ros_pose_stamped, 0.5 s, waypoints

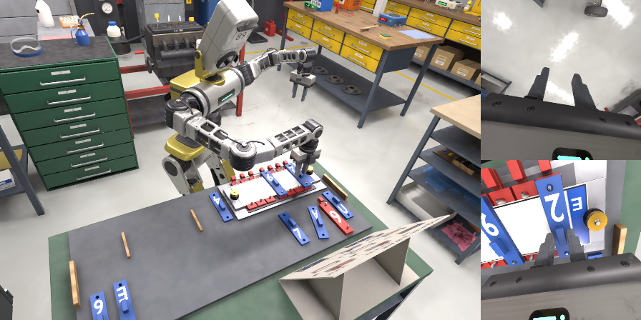R 480 8 72, -1 0 -100, 50 87 0, 23. L 276 399 184, 0 0 -100, -100 10 0, 40. Base. Camera 712 -917 860, -38 68 -63, 84 53 7
right_pose: {position: {x: 0.4799, y: 0.0083, z: 0.0718}, orientation: {x: -0.259, y: -0.966, z: 0.001, w: 0.003}}
right_gripper: {position: 0.0232}
left_pose: {position: {x: 0.2757, y: 0.3992, z: 0.1835}, orientation: {x: 0.672, y: -0.741, z: 0.000, w: 0.001}}
left_gripper: {position: 0.0403}
base: {forward: 0.0000, left: 0.0000, turn_left: 0.000}

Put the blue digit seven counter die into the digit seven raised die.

right_pose: {position: {x: 0.5068, y: -0.0731, z: 0.1087}, orientation: {x: -0.264, y: -0.964, z: -0.001, w: -0.002}}
right_gripper: {position: 0.0262}
left_pose: {position: {x: 0.2755, y: 0.3992, z: 0.1837}, orientation: {x: 0.672, y: -0.741, z: -0.001, w: 0.001}}
